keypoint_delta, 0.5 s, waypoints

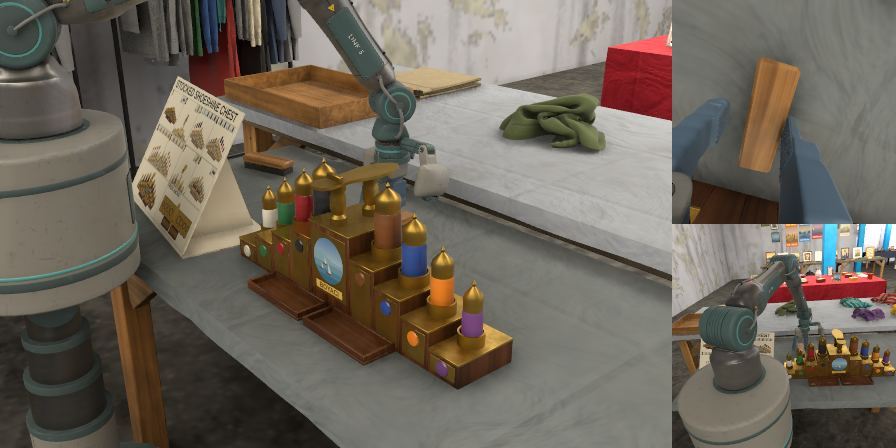R 93 588 1420, 0 100 0, 66 0 -75, 65. Base. Camera 1340, -1 38 92, 100 3 0

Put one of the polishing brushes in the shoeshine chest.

R498506502527499469475499530
